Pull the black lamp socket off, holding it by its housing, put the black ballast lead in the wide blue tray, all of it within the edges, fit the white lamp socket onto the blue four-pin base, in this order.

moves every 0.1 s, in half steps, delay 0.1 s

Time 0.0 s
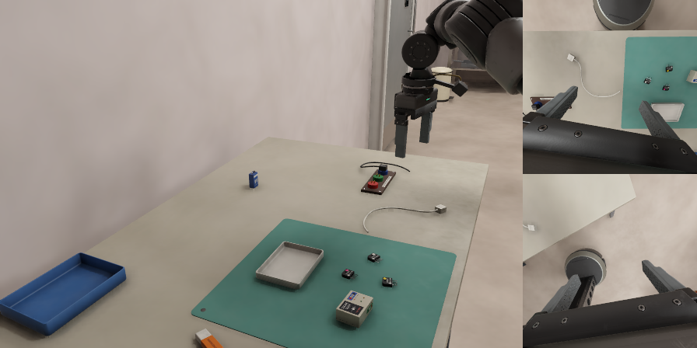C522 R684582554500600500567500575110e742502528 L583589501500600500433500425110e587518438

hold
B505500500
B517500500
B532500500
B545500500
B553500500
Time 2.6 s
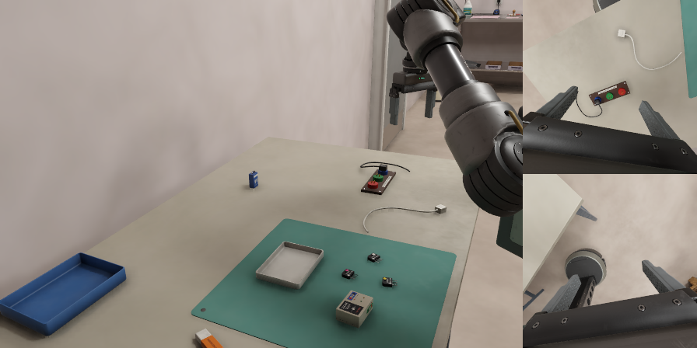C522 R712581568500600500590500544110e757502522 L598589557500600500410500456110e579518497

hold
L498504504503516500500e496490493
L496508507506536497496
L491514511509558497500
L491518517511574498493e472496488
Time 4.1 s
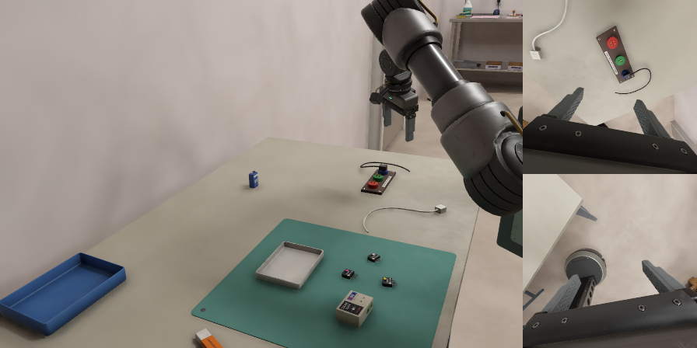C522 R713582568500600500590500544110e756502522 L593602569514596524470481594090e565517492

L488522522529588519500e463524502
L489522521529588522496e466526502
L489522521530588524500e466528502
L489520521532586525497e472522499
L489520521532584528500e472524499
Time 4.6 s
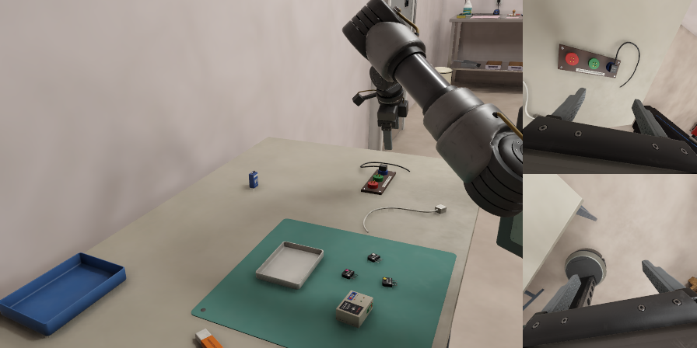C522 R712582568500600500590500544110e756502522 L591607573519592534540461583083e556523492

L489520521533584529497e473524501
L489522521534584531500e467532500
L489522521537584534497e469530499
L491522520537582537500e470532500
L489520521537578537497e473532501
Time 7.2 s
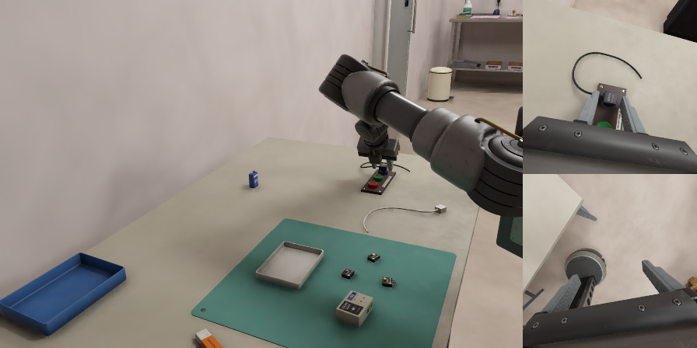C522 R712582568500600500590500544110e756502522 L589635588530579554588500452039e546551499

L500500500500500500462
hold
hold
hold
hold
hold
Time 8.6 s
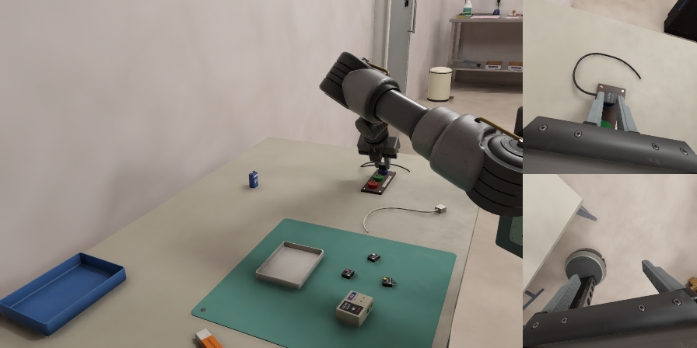C522 R712582568500600500590500544110e756502522 L589632588530580553588499452022e546549499

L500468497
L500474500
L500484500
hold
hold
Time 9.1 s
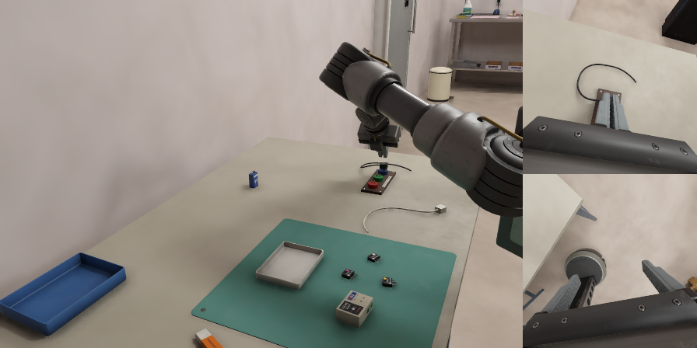C522 R712582568500600500590500544110e756502522 L589625588530579554588500452004e545544497

hold
hold
L500500500500500500540
L500500500500500500540
L500498500500500500540
L500500500500500500535
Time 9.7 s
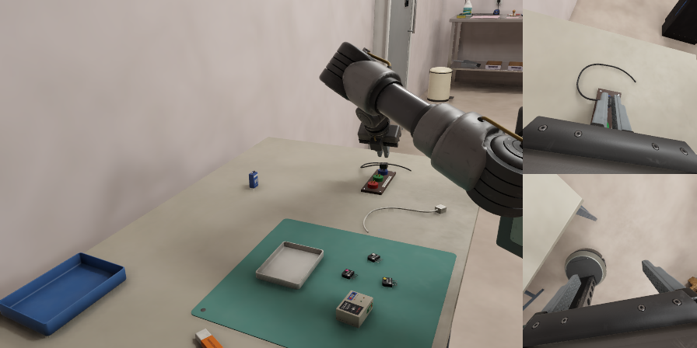C522 R712582568500600500590500544110e756502522 L590624588530579554588500452017e546544497

hold
hold
hold
hold
L500512494500494500496
L500524492500488500493
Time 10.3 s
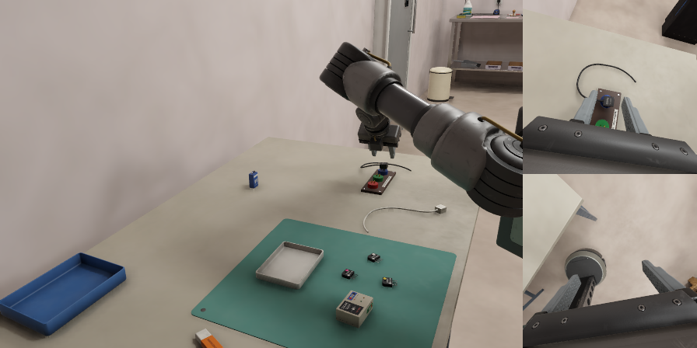C522 R712582568500600500590500544110e756502522 L590625588529579554588500452044e546544497

L499530493500488500500
L500528497500490500497
L501526501
L503522503
L500512503
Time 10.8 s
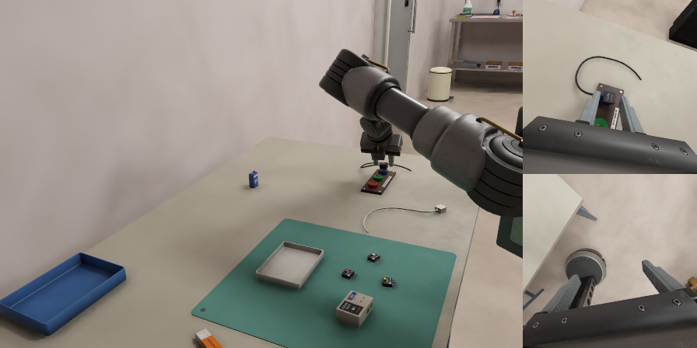C522 R712582568500600500590500544110e756502522 L590631587525579556591500459035e546548498

hold
L500500500
L501500499500498500465
hold
hold
hold
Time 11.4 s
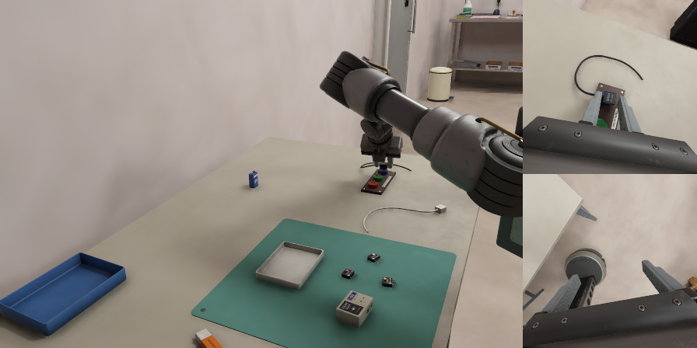C522 R712582568500600500590500544110e756502522 L590633587525579556592500460023e546549498

hold
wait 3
L500486500
L500474500
L500464500
L500462500
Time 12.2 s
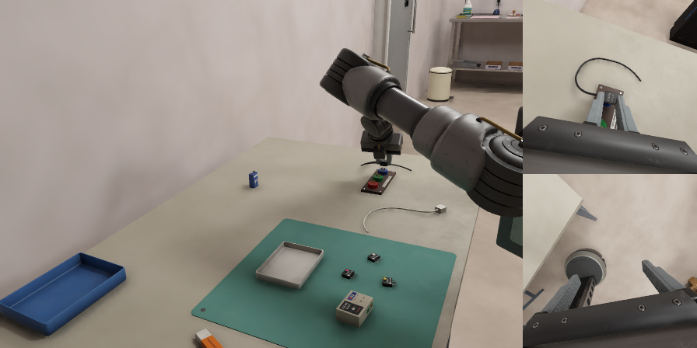C522 R712582568500600500590500544110e756502522 L590630587525579556592500460022e546548498

L499464501
L500470500
L500482500
hold
hold
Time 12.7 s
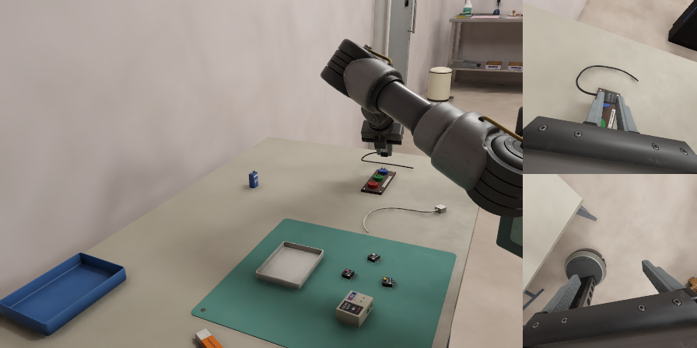C522 R712582568500600500590500544110e756502522 L590623587525579556592500460022e546543496

L500478500
L500454500
L499424499
L499406499e512438478
L494392497
L489388491500498500500
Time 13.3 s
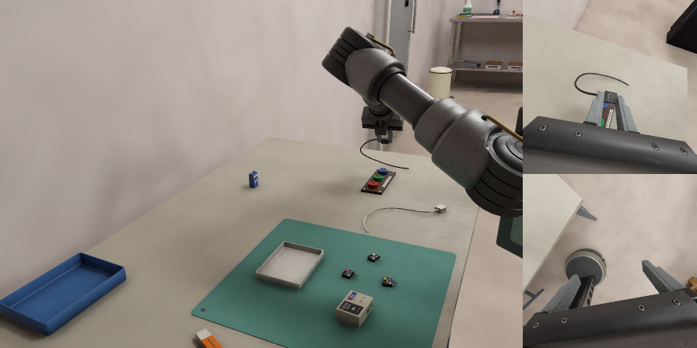C522 R712582568500600500590500544110e756502522 L590612587525579556592500460022e547535494

L474396478500494500500
L457408466500488500500
L439434453500484500500
L428456444500482500500
L421478440499480501500
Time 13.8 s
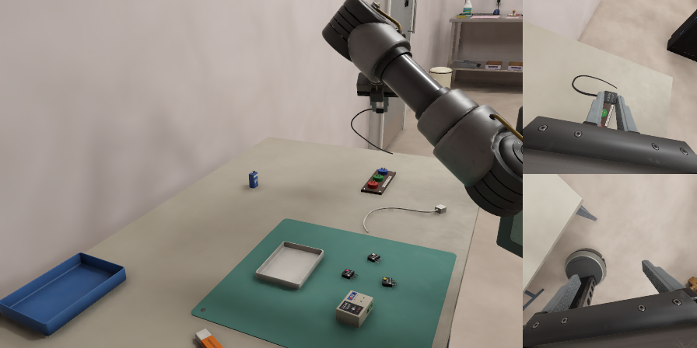C522 R713582568500600500590500544110e756502522 L582586581521579558594500467022e544521482

L421492440499480501500e457482436
L420500438500480500500e457488436
L420502438500480500500e455492435
L420502438499480499500
L420502438497480500500
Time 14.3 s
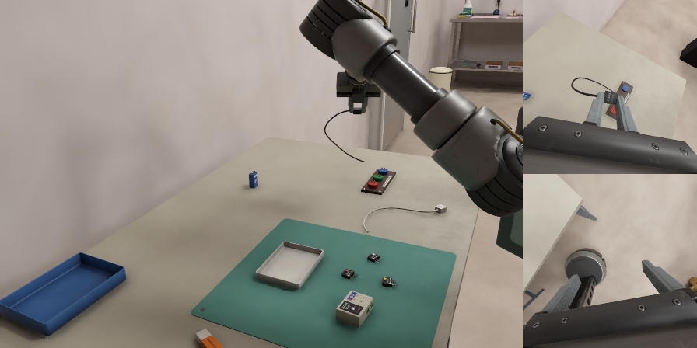C522 R712582568500600500590500544110e756502522 L564583568511578561598500482022e532517466

L423504438499480501500
L421502437499478501500
L423502438500478500500
L421502440500480500500e460520436
L420504438500480500500e462524437
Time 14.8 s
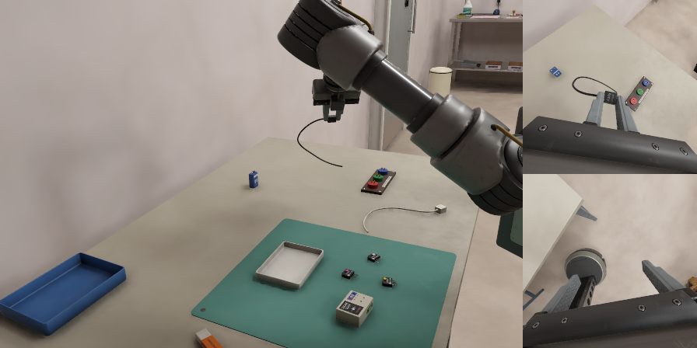C522 R712582568500600500590500544110e756502522 L544584552500579561600500499022e522518450

L420502438500480500500
L421502437499480501500
L421502437499480501500e468532440
L421502437500478500500e469536441
L420502438500478500500
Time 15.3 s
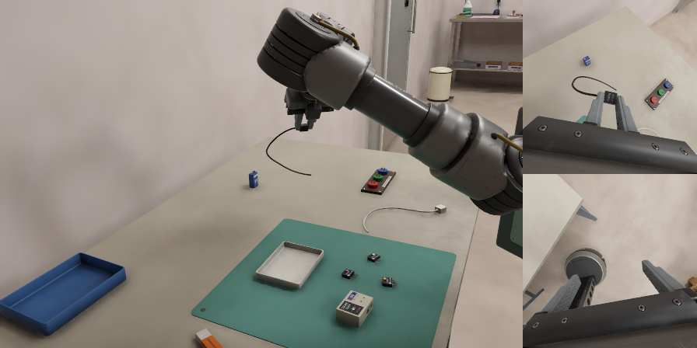C522 R712582568500600500590500544110e756502522 L524584537490579561599500516022e513524434

L420502438500480500500
L423502438499480501500
L423502435499480501500e482536448
L421502437499478501500
L421502437500478500500
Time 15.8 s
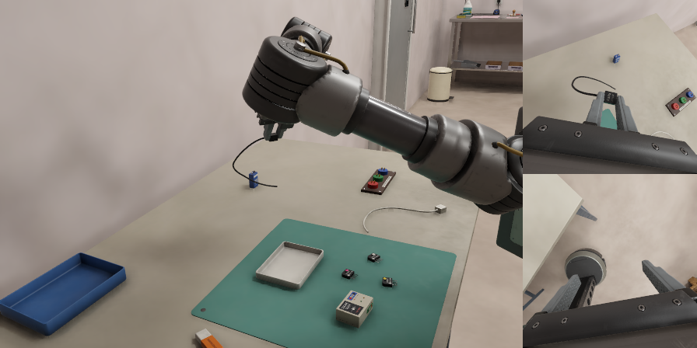C522 R712582568500600500590500544110e756502522 L505585522479579558594500534022e508533420

L420502435500478500500
L420502435500480500500
L421502437500480500500
L423502438499480501500
L421502437499478501500e500520465
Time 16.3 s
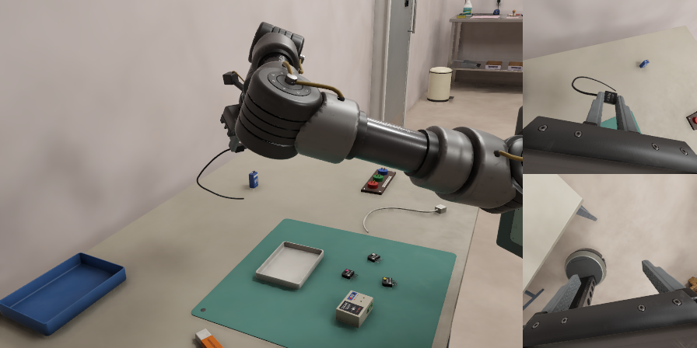C522 R712582568500600500590500544110e756502522 L483585504469579553586500551022e505541408

L421502437499478501500e501518466
L423500435500478500500e501518469
L423500435500480500500
L423502435500480500500
L421502437499478501500
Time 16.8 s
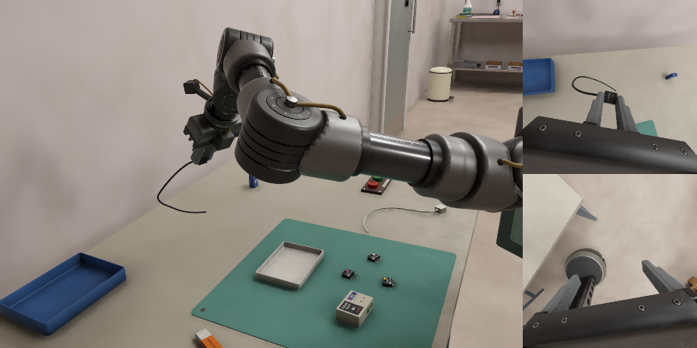C522 R712581568500600500590500544110e756502522 L463586489460579547576500565022e505546400

L421502437499478501500
L424502437500478503500
L423502435500480503500
L423500435500480500500
L423502435500478500500
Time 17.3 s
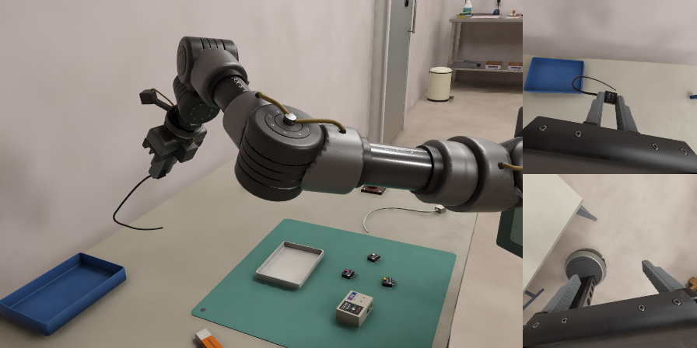C522 R712582568500600500590500544110e756502522 L443587473452579539563500578022e504551397

L424502437499478501500
L423502435500478503500
L421500437500480503500
L423500435499480501500
L424498437499480501500
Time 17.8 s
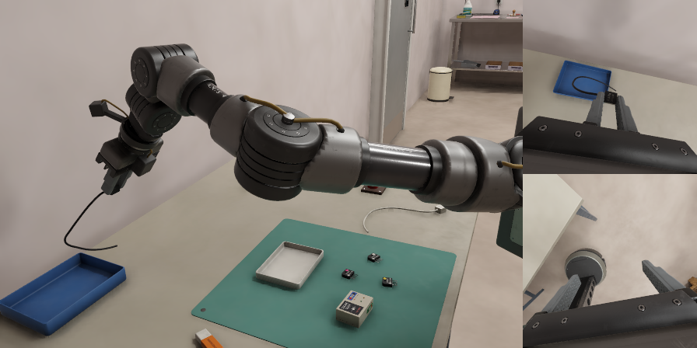C522 R712582568500600500590500544110e756502522 L424587457446579530548500588022e504550398

L430500443499480501500
L442498456500484503500
L457498466500488503500
L478498482
hold
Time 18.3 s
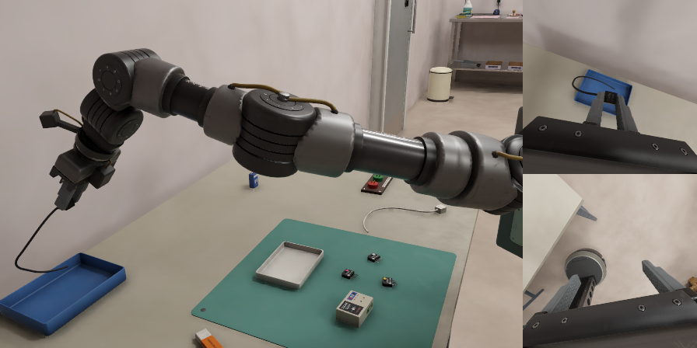C522 R712582568500600500590500544110e756502522 L408588444442579521535500594022e503546408

hold
L500498500
hold
hold
hold
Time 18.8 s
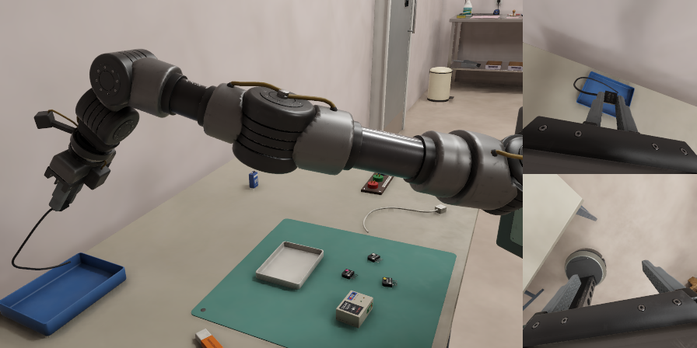C522 R712582568500600500590500544110e756502522 L407587443442579521534500594022e503546409

hold
hold
hold
hold
hold
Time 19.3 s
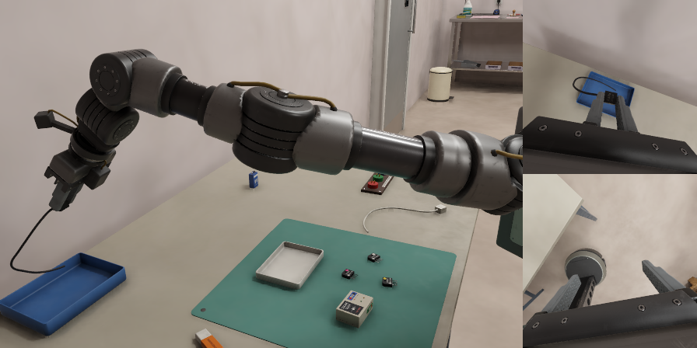C522 R712582568500600500590500544110e756502522 L407587443442579521534501594022e503546409

hold
hold
hold
hold
hold
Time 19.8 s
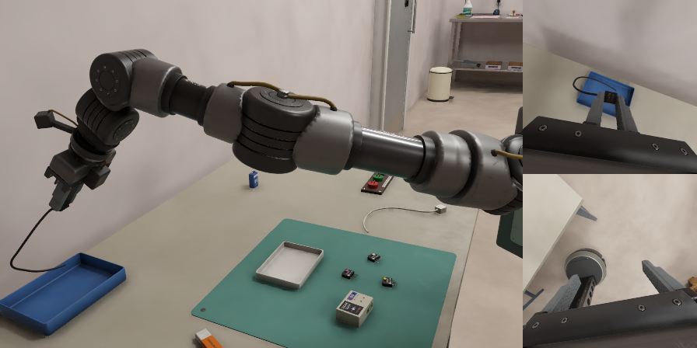C522 R712582568500600500590500544110e756502522 L407587443442579521534501594022e503546409

hold
hold
hold
hold
hold
hold
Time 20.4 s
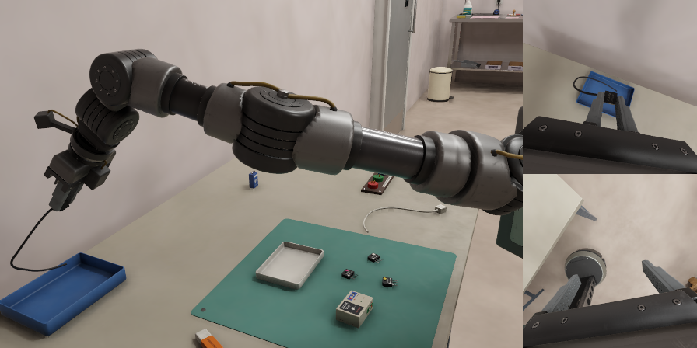C522 R712582568500600500590500544110e756502522 L407587443442579521534501594022e503546409

hold
L508514509500498500500
L515530516
L516550517
L512560513501500499500
L507568507
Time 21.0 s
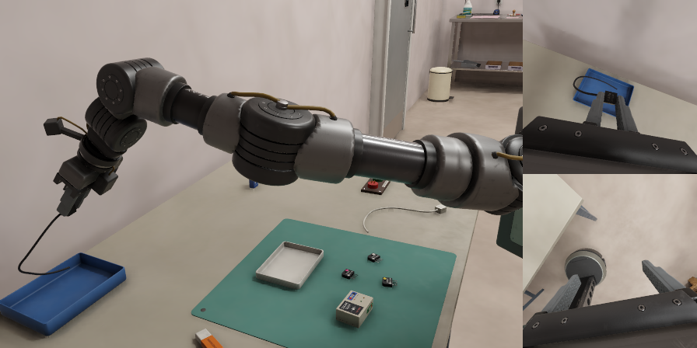C522 R712582568500600500590500544110e756502522 L409591445441578520533501594022e503550405

L503568503
L500568500
L501566499
L501568499
L501568499
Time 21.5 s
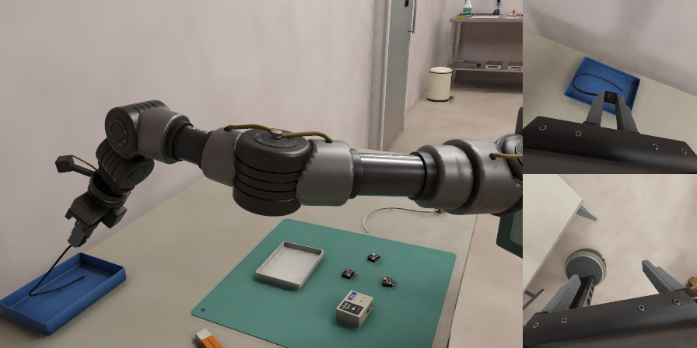C522 R712582568500600500590500544110e756502522 L410610446442579520533500594022e502559400

L500568500
L499564501
L493558504
L487548507
L484540509e492516527
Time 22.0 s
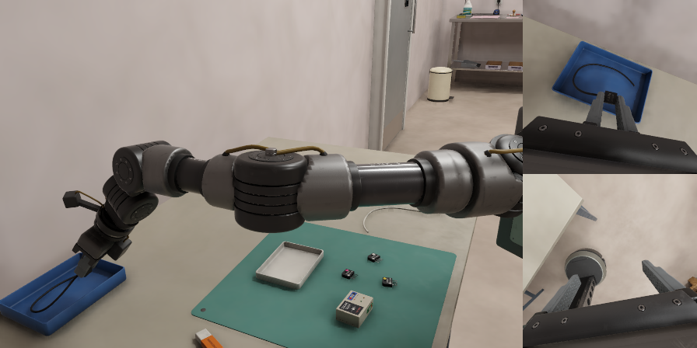C522 R712581568500600500590500544110e756502522 L409626447442579520533500594022e501565399

L486534508e492518527
L490530504
L496526501
L500526500
L500524500
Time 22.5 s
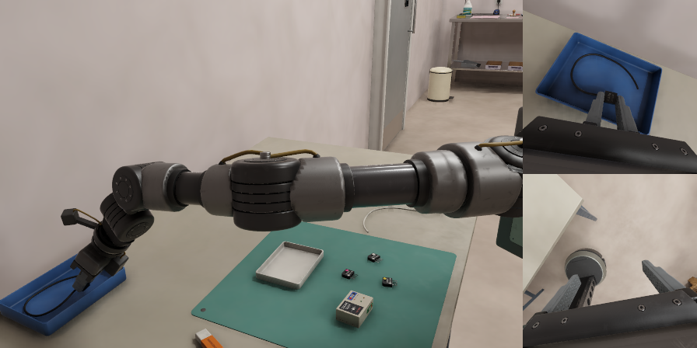C522 R712582568500600500590500544110e756502522 L406635448442579520533500594022e500568405

L500516500
hold
hold
L501500499500500500510
L501500499500500500508
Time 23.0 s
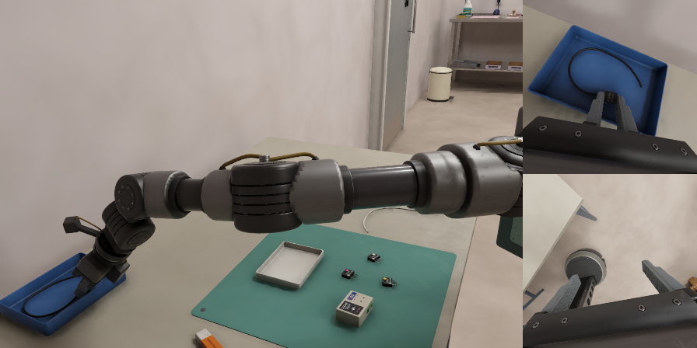C522 R712582568500600500590500544110e756502522 L406638448442579521533500594022e500570405

hold
L500500500
L500498500
L500484500
L500468500
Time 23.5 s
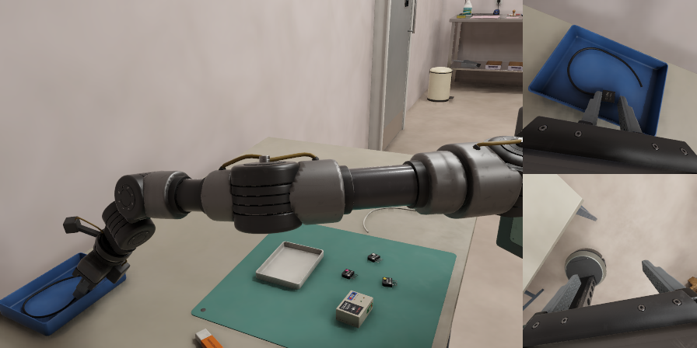C522 R712582568500600500590500544110e756502522 L407638448442579521534500594030e500570405

L500450500
L501440501
L501436501
L500438500
L499448501
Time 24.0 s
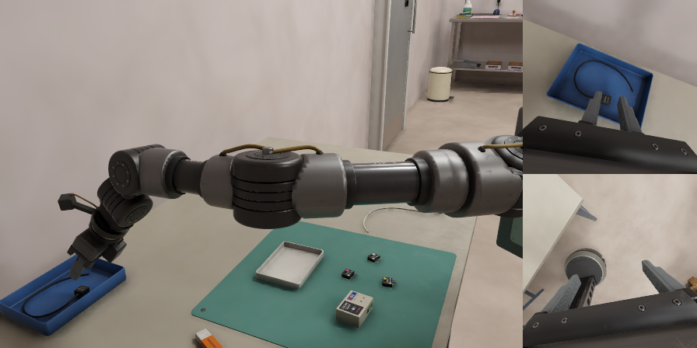C522 R712582568500600500590500544110e756502522 L407625448442579521533500594030e501566404

L499462501
L500480500
L500492500
hold
L500500500
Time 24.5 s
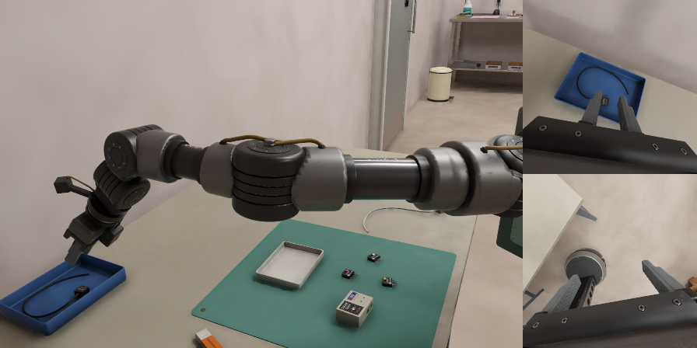C522 R712582568500600500590500544110e756502522 L406618448442579521534500594030e501563404

hold
B500500496
B500500483
L500500503 B500500465
R504502502 L503498506 B500500449
R507502502 L504496507 B500500440
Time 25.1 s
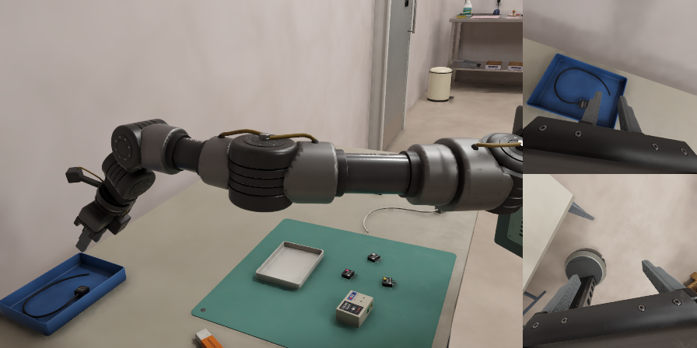C522 R721581564500600500593500538110e761502517 L408619466444579525540500592030e499563413

B500500435
L501498501 B500500438
B500500446
B500500461
R497500500 L499502496 B500500479
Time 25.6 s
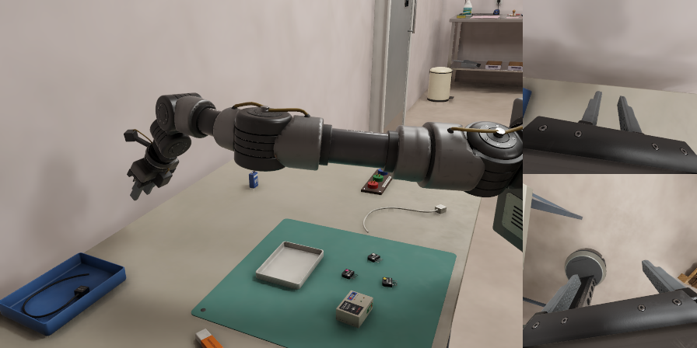C522 R750582547500600500599500516110e777502492 L422618521450579536559500581030e499563450

L497502494
R494498500 L496500493
R497498500 L497500497
hold
hold
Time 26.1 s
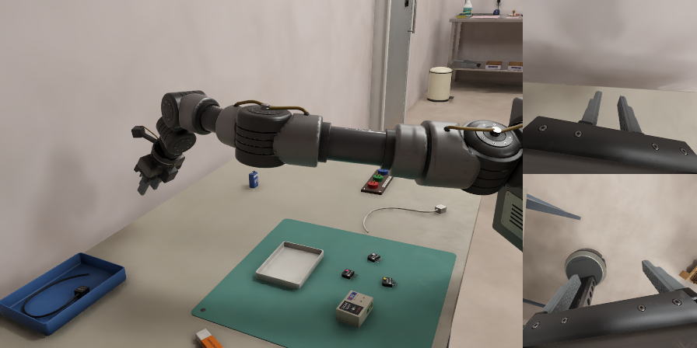C522 R751581545500600500599500514110e779502488 L423619526451579538561500579030e500563455

hold
hold
hold
L521500499499502499500
L547500500497502497503
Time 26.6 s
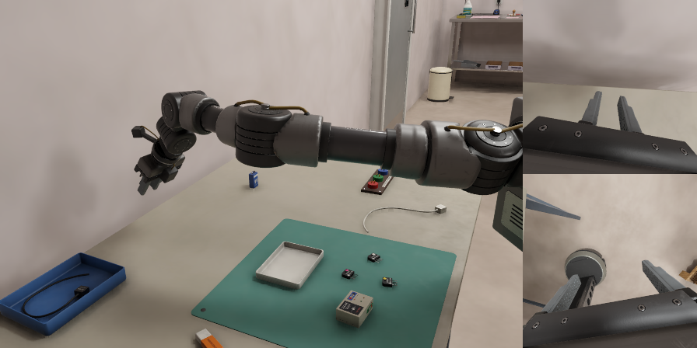C522 R752582545500600500599500514110e779502488 L424619526451579538561500579030e500563455

L576502500495504494500
L598502502495506491504
L612504502493508490500
L620504502493508490500
L622506501490508490500
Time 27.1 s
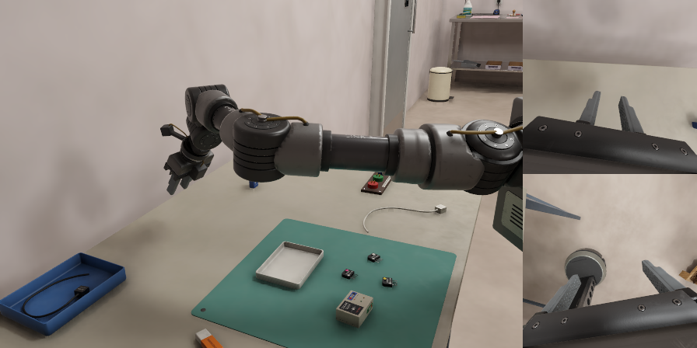C522 R752582545500600500599500514110e779502488 L446619526457583536565500576034e499565446

L622506501490508490504
L622506501490508490500
L623504502492508488500
L623506502491508487500e504476516
L626506503489508488504e505458523
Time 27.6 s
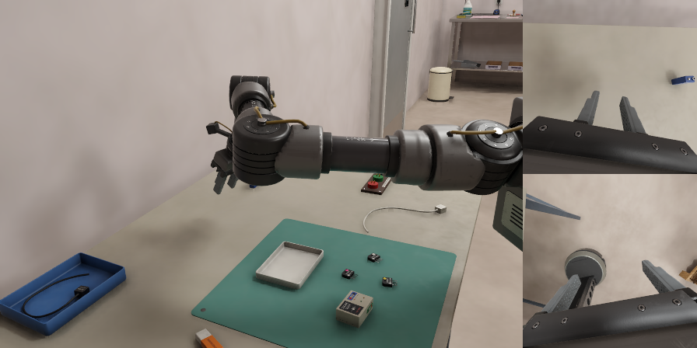C522 R752582545500600500599500514110e779502488 L476620526466588533569500572038e498566444

L622504501490508490500e508450529
L622504498490508490500e509450530
L622504498489508488500
L623504500489508488504
L623504500488508490500
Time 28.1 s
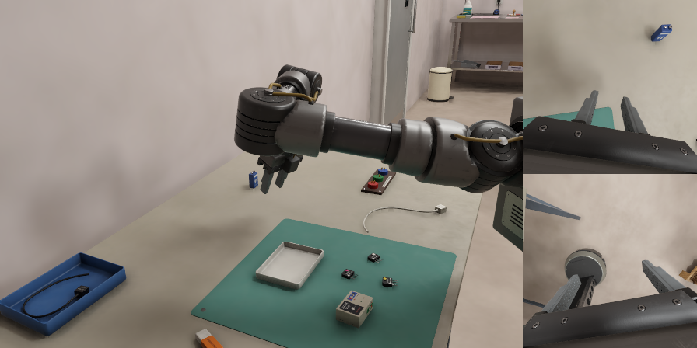C522 R752582545500600500599500514110e779502488 L506621526475593528574500567046e500555451

L624504501489508491500e523450566
L624504501490508490500e529448569
L624504501490508490504e534450575
L623504500488508490500e540454580
L623504500488508490500e547454585
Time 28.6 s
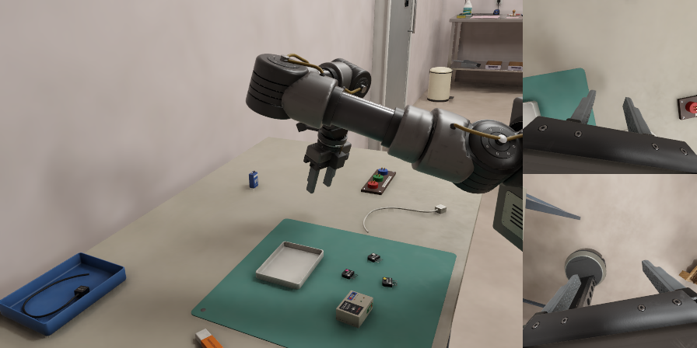C522 R752582545500600500599500514110e779502488 L536622525483596522578500562050e506543467

L624504501489508491500e554456587
L624504501489508491504e561460588
L626504500489508491500e567466588
L625504498489508491500e572470586
L625504498489508491500e579474585
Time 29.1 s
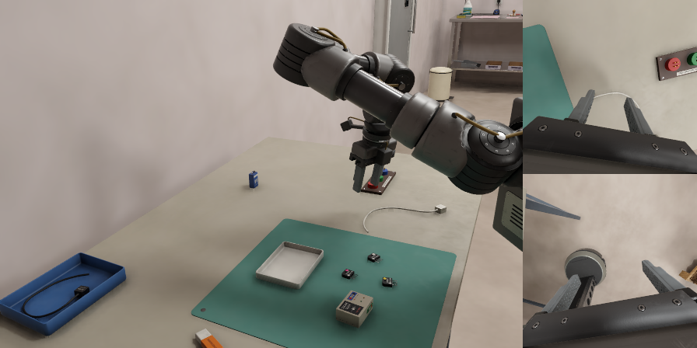C522 R752582545500600500599500514110e779502488 L563623525489598515582500557054e521533488

L623504500489508491504e582478579
L624504501488508490500e587484575
L622504501489508491500
L615502499490508493500
L603502499490506493500
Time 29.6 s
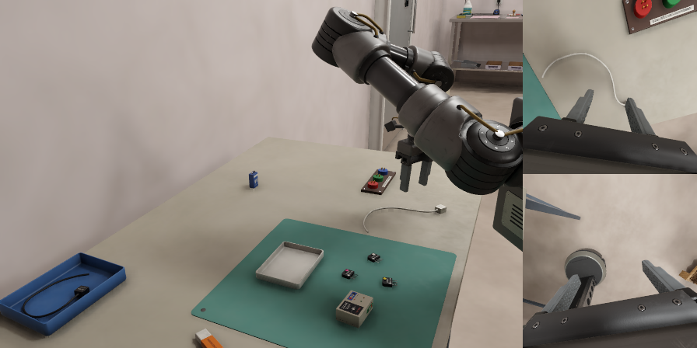C522 R752582545500600500599500514110e779502488 L596624525497600505586500551058e542528507

L581502498492504494500
L558502500494504497503
L530502500
L511500500
hold
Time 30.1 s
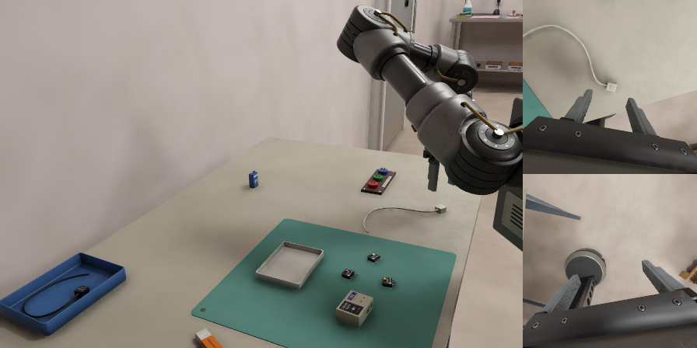C522 R752582545500600500599500514110e779502488 L611624525499600500588501548061e557528517

hold
L500500500499500499500
L500500500
hold
hold
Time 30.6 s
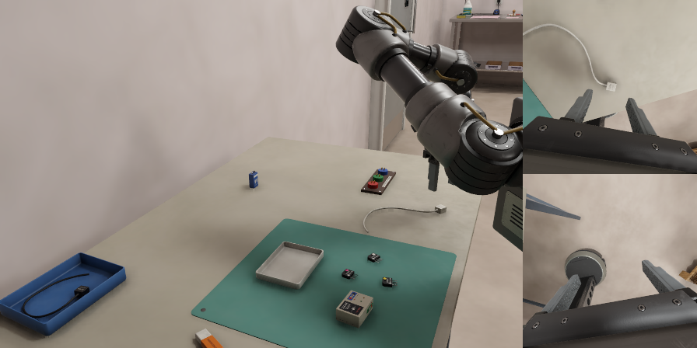C522 R752582545500600500599500514110e779502488 L611624525500600500588500548061e556528517

L500514500500498500491
L501530501500498500482e509516513
L503544503500498500500
L504548504500498500486
L504544502
L500538500
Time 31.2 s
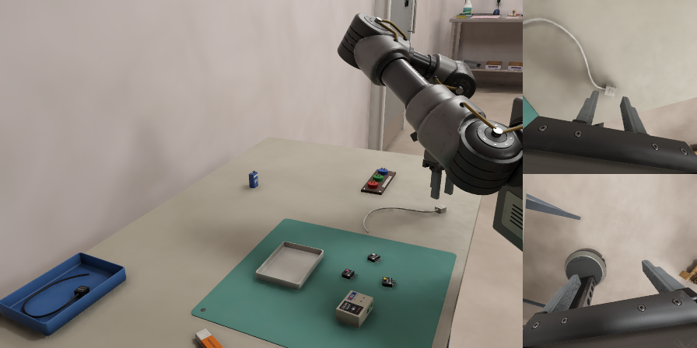C522 R752582545500600500599500514110e779502488 L612632525500600500587500549040e558533520

L500532500
L500524500
L501514499
hold
hold
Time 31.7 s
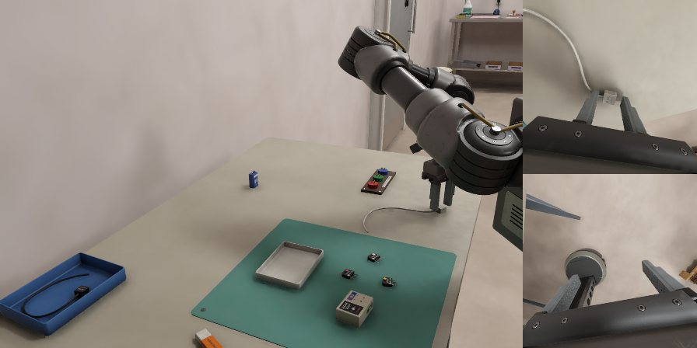C522 R752582545500600500599500514110e779502488 L612639525500600499587500549040e559539523

hold
L499500501500498500460
hold
L500500500
hold
hold
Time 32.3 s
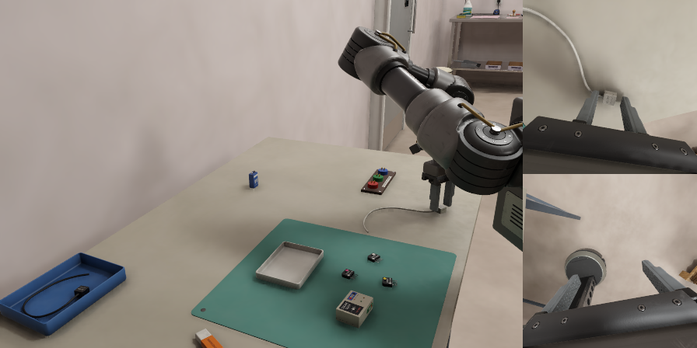C522 R752582545500600500599500514110e779502488 L612639525500600499586500550040e559539523

hold
hold
hold
hold
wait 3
L500478500
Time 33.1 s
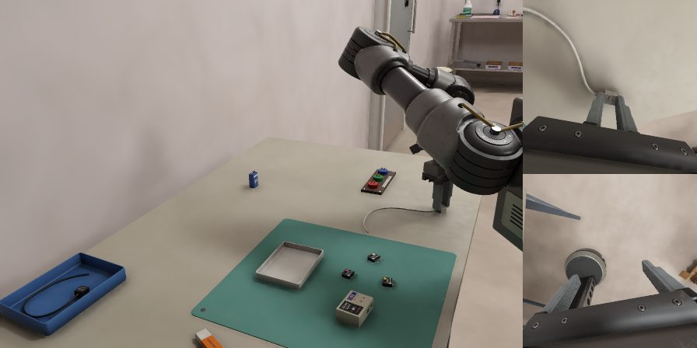C522 R752582545500600500599500514110e779502488 L612639525500600500586500550021e559539523

L500456500
L500428500
L499414499e490430460
L499402501500502500500
L497402506500504500500
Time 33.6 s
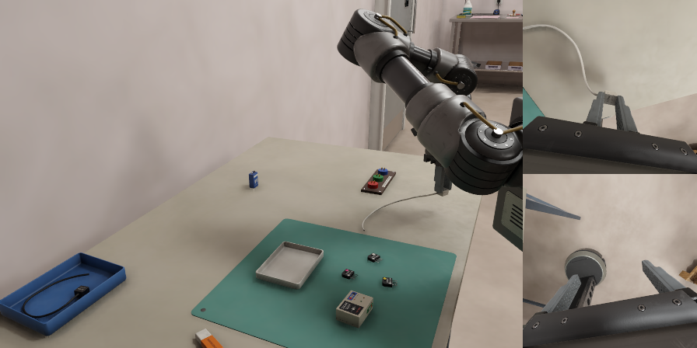C522 R752582545500600500599500514110e779502488 L612627525500600500586500550021e557530518

L491406522500510500500
L483412541500520500500
L474432566500532500500e498466472
L466454587500542500500e507480488
L461476602500548500500e515494505
